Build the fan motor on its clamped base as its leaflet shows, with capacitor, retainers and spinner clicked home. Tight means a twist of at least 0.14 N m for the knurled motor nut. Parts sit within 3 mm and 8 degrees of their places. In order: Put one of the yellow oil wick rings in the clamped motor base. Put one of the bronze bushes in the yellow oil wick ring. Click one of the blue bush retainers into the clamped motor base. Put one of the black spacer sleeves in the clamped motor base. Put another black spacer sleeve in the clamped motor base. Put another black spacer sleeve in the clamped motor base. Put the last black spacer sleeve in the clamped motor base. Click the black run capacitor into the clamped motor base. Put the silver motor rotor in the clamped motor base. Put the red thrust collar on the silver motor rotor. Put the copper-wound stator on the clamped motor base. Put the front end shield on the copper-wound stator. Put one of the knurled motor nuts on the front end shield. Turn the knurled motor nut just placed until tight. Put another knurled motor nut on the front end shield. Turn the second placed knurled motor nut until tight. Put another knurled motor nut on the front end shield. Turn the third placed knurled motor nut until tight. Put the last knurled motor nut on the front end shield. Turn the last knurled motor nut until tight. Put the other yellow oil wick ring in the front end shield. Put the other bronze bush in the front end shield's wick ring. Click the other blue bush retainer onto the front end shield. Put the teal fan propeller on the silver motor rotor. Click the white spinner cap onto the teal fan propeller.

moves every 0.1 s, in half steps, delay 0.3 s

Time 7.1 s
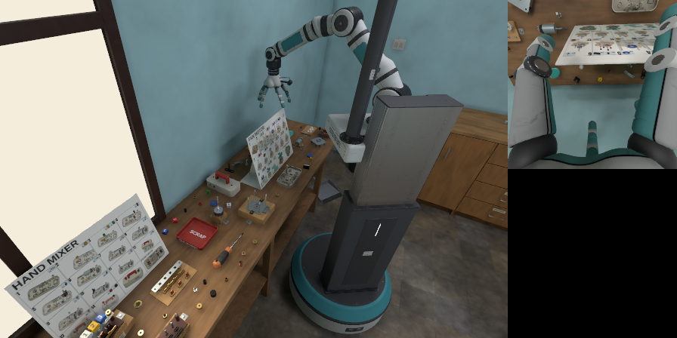C536 R530649614505600497400505492158t500410647i613463629m553573647r447573647l387463629e594540554

R450496411
R444498398
R440498393
R438498390
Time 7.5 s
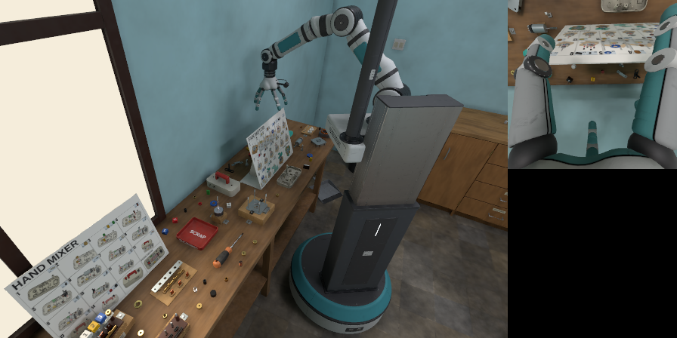C536 R523649602505600497400505492158t500410647i613463629m553573647r447573647l387463629e592539550

R438498390
R443496396499500502500
R448496406
R460498425
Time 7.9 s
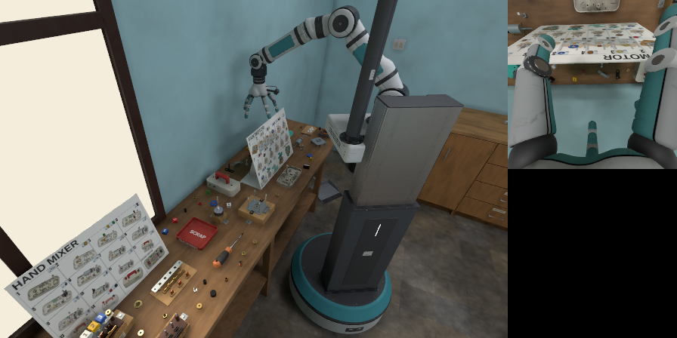C536 R509649579505600498400505492158t500410647i613463629m553573647r447573647l387463629e587538540

R471500448
R486498474
hold
hold
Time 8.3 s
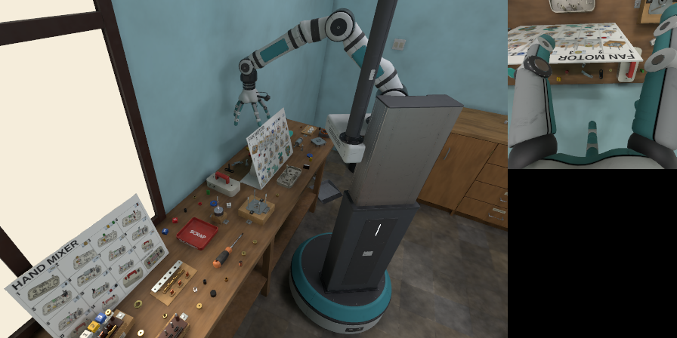C536 R498649560505600498400504492158t500410647i613463629m553573647r447573647l387463629e582540532

hold
R512494479
R520492454499500497500
R531492428
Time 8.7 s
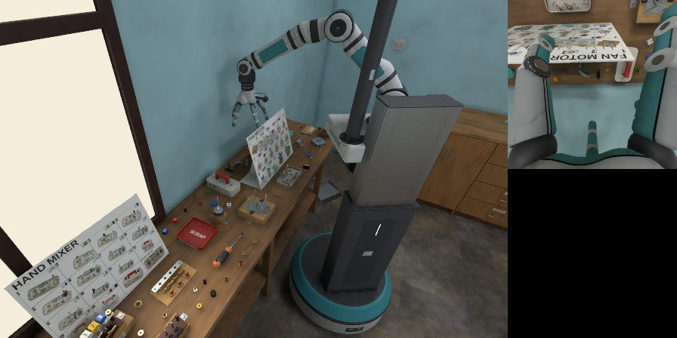C536 R496649558504600497400504492158t500410647i613463629m553573647r447573647l387463629e581540531

R539496410499500497500
R547498395497500497500
R549506388496500494500
R546530391496500494500
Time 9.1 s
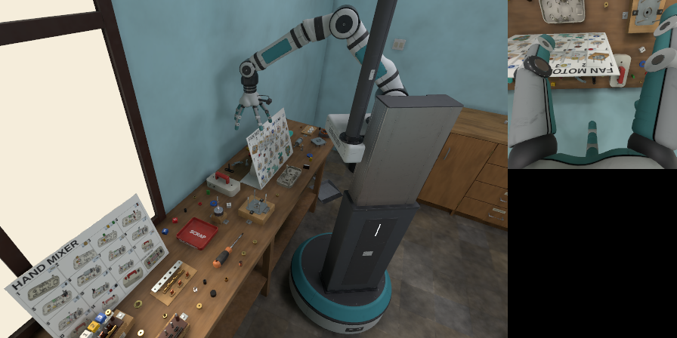C536 R501648546505600497400505492158t500410647i613463629m553573647r447573647l387463629e584536527

R542554402496500494500
R536570421
R528574438497500497500
R523562453497500497500
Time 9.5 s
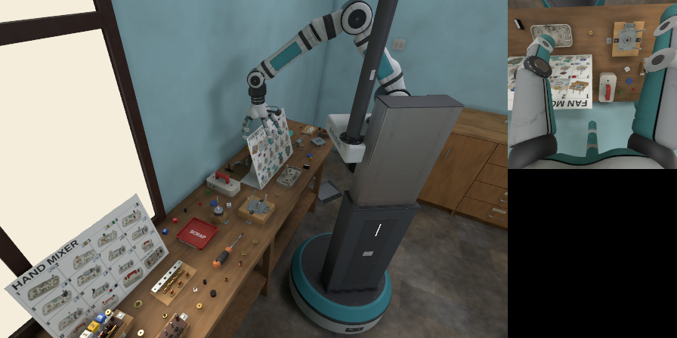C536 R511653522509599495401508492158t500410647i613463629m553573647r447573647l387463629e588531518

R517544470
R512522485
hold
R502498501
